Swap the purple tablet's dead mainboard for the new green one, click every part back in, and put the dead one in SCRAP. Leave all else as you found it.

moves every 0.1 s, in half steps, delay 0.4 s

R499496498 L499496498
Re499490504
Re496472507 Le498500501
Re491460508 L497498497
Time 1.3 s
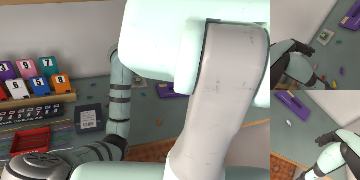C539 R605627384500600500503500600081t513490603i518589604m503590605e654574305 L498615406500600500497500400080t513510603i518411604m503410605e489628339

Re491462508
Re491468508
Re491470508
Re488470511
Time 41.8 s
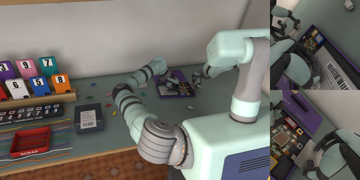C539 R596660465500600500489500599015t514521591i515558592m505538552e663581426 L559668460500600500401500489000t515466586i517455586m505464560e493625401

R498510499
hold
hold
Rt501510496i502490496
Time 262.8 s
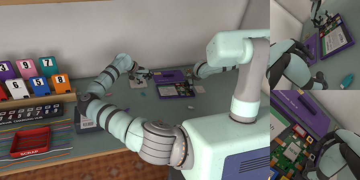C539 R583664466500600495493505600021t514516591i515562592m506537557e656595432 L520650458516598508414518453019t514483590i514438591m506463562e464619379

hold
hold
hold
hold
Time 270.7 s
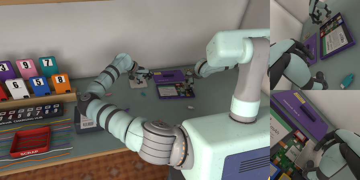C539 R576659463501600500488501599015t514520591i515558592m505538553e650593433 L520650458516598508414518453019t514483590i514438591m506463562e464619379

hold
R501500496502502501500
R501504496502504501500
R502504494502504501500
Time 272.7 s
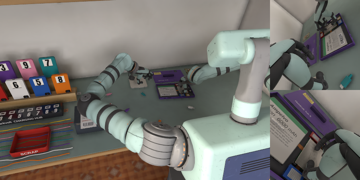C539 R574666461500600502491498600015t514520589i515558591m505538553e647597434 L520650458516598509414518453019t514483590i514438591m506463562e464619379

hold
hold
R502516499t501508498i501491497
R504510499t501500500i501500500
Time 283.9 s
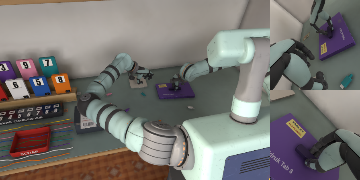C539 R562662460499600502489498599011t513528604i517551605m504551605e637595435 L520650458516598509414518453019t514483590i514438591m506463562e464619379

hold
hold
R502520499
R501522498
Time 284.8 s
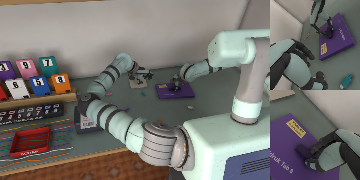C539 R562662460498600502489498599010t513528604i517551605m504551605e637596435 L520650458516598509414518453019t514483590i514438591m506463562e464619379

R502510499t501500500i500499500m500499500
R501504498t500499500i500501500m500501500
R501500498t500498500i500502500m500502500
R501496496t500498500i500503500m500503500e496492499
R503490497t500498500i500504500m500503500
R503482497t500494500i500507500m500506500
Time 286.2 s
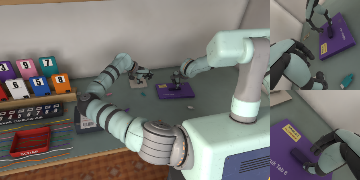C539 R562655460499600501489498599027t512519604i517559605m504559605e638590434 L520650458516598509414518453019t514483590i514438591m506463562e464619379

hold
hold
R501500498
hold
R502498499
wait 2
Rt500499501i500502501
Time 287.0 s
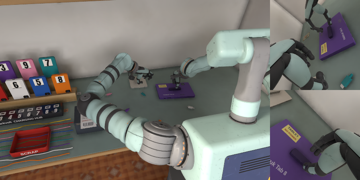C539 R562656460499600501489499599027t512519604i517559605m504559605e638590434 L520650458516598509414518453019t514483590i514438591m506463562e464619379

Rt500493502i500509502m500493495
Rt500483502i498519501m500482482
Rt500475499i496525498m501478466
Rt501477497i496521496m502485467
Ri497512497
Rm500500489
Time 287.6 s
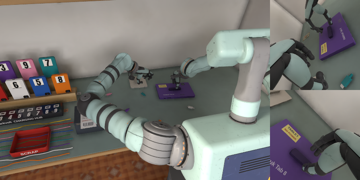C539 R563656460499600501489499599038t512508606i516573607m503546594e638590434 L520650458516598509414518453019t514483590i514438591m506463562e464619379

hold
Rt500499500
R505498504t500509500i500495502
R513498514t500513496i500490499m500500499
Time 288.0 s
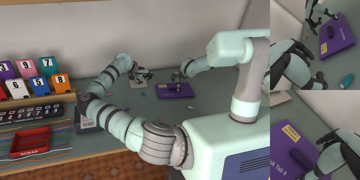C539 R563656460499600501489499599060t513490603i513589604m505536566e638590434 L520650458516598508414518453019t514483590i514438591m506463562e464619379

R523498529t500515490i500489496
R535500545t500512487i500489489
R546502559t500510490i500489487
R554502572t501512495i501490491
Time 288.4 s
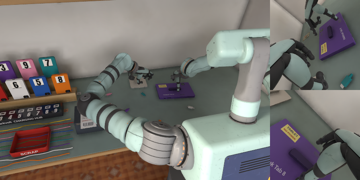C539 R564656462499600501489499599050t513497603i513584605m505537563e639591434 L520650458516598509414518453019t514483590i514438591m506463562e464619379

R558504579t501510498i501490496
R560504580501502498500
R560502580i500495500
R560502580500500500500t500500499i500499500
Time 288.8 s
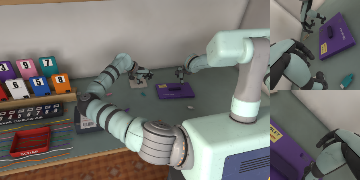C539 R572657475499600501489499599028t513512591i513568592m505537562e647594434 L520650458516598509414518453019t514483590i514438591m506463562e464619379

R558502579t500502499i500497499m500500499
R558502579t500499500i500498500m500500501
R557504577t500501500i500496499m500500499
R551504569t501506499i501492498m500500498
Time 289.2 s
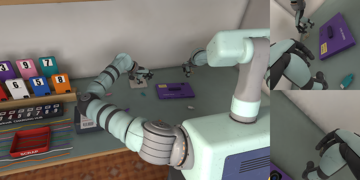C539 R585658493500600500489500599018t514519590i514561591m505537562e653598433 L520650458516598509414518453019t514483590i514438591m506463562e464619379

R538512548t500500501i500501500m501500500
R517524521t500499501m500500501
R505524505e482514505
Re486506504
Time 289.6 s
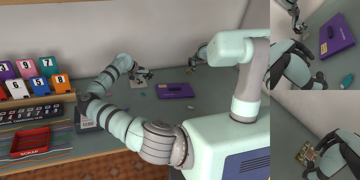C539 R597659510500600500489500599014t514520590i514557590m505537561e652603434 L520650458516598508414518453019t514483590i514438591m506463562e464619379

hold
R499496496500500500500
hold
hold
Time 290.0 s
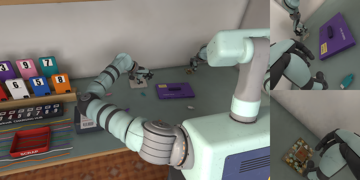C539 R600664514500600500489500599016t514520591i514560591m505537562e651605434 L520650458516598509414518453019t514483590i514438591m506463562e464619379

hold
hold
R499496496
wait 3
R489502495t500499500
R479508494500502500500
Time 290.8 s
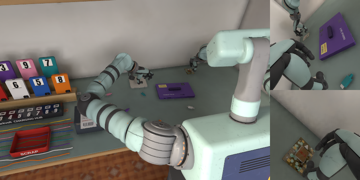C539 R599664513500600500489500599016t514519591i514560591m505537562e651605434 L520650458516598508414518453019t514483590i514438591m506463562e464619379

R481512494
R487514494
R495510495
R499504496
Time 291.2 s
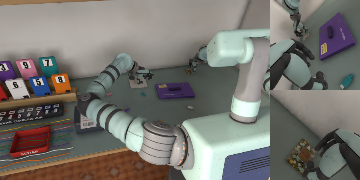C539 R597665513500600500490500599017t514519591i514560591m505537562e649606435 L520650458516598508414518453019t514483590i514438591m506463562e464619379

hold
R501498498
R501498498
hold
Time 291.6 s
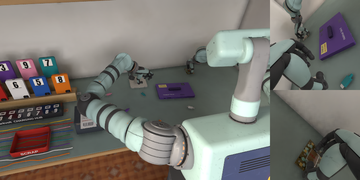C539 R595668513500600500490500600017t514519591i514560591m505537562e647608435 L520650458516598508414518453019t514483590i514438591m506463562e464619379

Rt501503500i500498501
Rt501505500i500496501
Ri501495501
Rt500502500i501495500
Rt500501498i501497498
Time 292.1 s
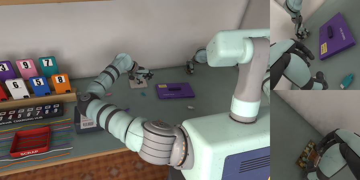C539 R595668513500600500490500600017t514519591i514560591m505537562e647608435 L520650458516598508414518453019t514483590i514438591m506463562e464619379

Rt500503498i500496498m500500498
Rt500505498i500495498m500500497
Rt500506498
Ri501494498m500500497
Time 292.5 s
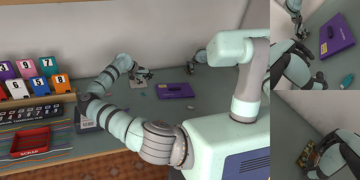C539 R595668513500600500490500600013t514521591i515557593m505537562e647608435 L520650458516598509414518453019t514483590i514438591m506463562e464619379

hold
Rt501507497i501493497m500500497
hold
Rt501509497i502491496m500500498
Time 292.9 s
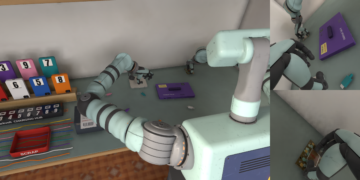C539 R595668513500600500490500600013t514521591i514557592m505537558e647608435 L520650458516598508414518453019t514483590i514438591m506463562e464619379

R503498497
Rt501510497i502490496m500500498
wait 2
R501496498t500511496i501489495m500501498 L491490481
R501492498 L482484462
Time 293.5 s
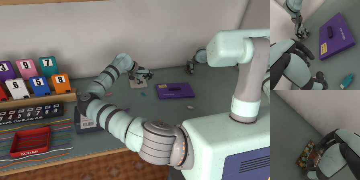C539 R595668513500600500490500600013t515521591i515557592m505537555e647608435 L520650458516598508414518453019t514483590i514438591m506463562e464619379

R501488496t501512496 L476480447
R501482496t501512495 L473478442e469478456
R501472496 L473478440
R501464496 L473476440
R500450494 L473478440498500499500
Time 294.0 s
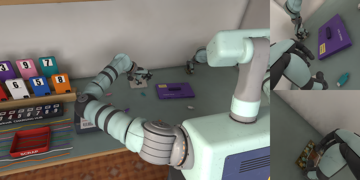C539 R595668513500600500490500600014t514521591i514557592m505538553e648607435 L517648453516598509414518453019t514483590i514438591m506463562e459617372

R494438484 L471478442
R481446459500498500500 L471476442
R469462433 L471476440
R460476414502498501500e514468494 L473478440
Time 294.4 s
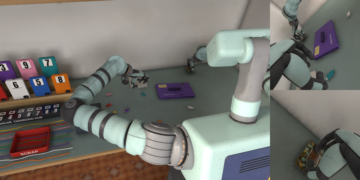C539 R595662513500600500490500600014t514521591i514557592m505538553e649604434 L511644440515598509414518453019t514483590i514438591m506463562e452612360

R456484406502496501500e508470494 L473478440
R455488404500496500500 L471478442
R455488404500496500500 L473476442
R453490401500496500500 L476480447
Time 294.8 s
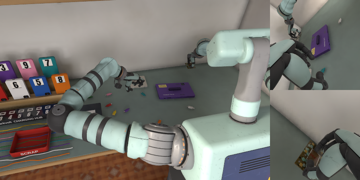C539 R590652502500600501489499599014t514521591i514557592m505538553e653596433 L505640427515598509414518453019t514483590i514438591m506463562e448605346

R453490401500496500500 L479482457
R453490403 L489488474
R455488404500496500500
R455490404 L501498498
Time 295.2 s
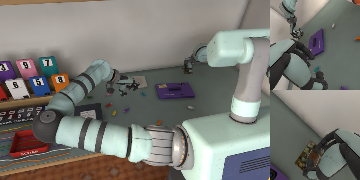C539 R580650482500600503486497599014t514521591i514557592m505538553e653591432 L499635415515598509414518453019t514483590i514438591m506463562e448595332

R453490403500496500500e446472499
R453488403e439464495
R455486404500496500500e438466493
R455488404500496500500e430472490
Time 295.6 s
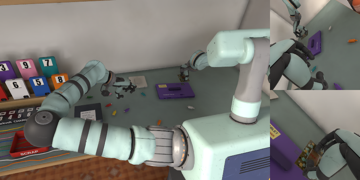C539 R570648461499600504484496599014t514521591i514557592m505538553e646586432 L497634411516598508414518453019t514483590i514438591m506463562e449591328

R455488404502496501500
R455488404
R456488406500496500500
R459488411500496500500
